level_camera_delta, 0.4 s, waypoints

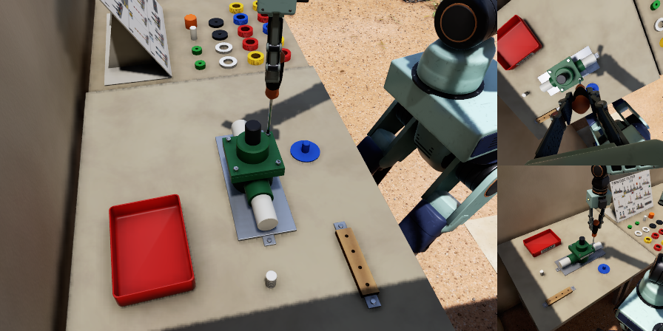R 47 447 659, 0 100 0, 6 0 100, 32. Base. Camera 717, 0 74 67, 100 -1 0

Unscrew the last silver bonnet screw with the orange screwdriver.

R499502501500395500492 B500500500
